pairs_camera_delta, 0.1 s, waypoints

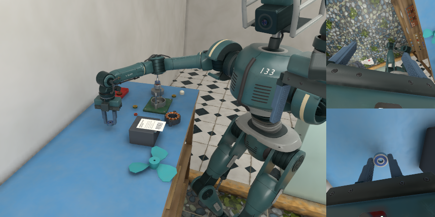R -245 59 1068, -2 87 49, 99 9 -12, 34. L 241 39 382, -2 87 49, -52 -43 74, 110. Base. Camera 635, 1 -87 -49

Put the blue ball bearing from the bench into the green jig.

R: position x=+16 y=-10 z=+6 rotation rx=-0.1 ry=-1.2 rz=-1.0 grip=-3 | L: position x=-1 y=+0 z=-1 rotation rx=+0.2 ry=+0.1 rz=-0.2 | base forward=+0 left=+0 turn_left=+0.0
